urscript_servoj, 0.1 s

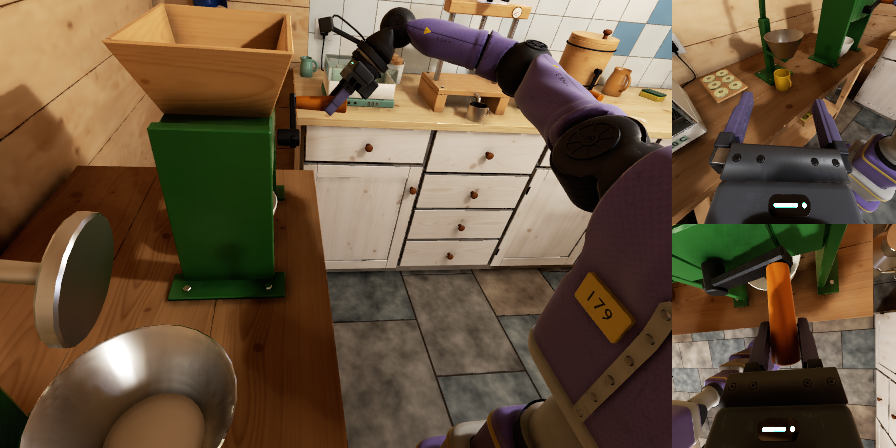R joints 46 103 -40 72 -56 64 -28, 326 -496 262, 63 12 -76, 0 -99 -16, 30. L joints -30 32 72 116 132 -82 113, 217 319 263, 73 -68 -7, -68 -71 -17, 68. Torso joints 401. Camera 414 183 521, -14 -77 -62, -99 11 9
servoj([0.8009, 1.7941, -0.7008, 1.2564, -0.9797, 1.1152, -0.4856]) # right
rq_move(142) # right
servoj([-0.5320, 0.5672, 1.2530, 2.0328, 2.3096, -1.4228, 1.9808]) # left
rq_move(0) # left
set_torso([0.401])

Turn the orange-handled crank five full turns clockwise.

servoj([0.8134, 1.8127, -0.9503, 1.3556, -0.8822, 0.8828, -0.5669]) # right
rq_move(255) # right
servoj([-0.5306, 0.5695, 1.2510, 2.0289, 2.3084, -1.4219, 1.9802]) # left
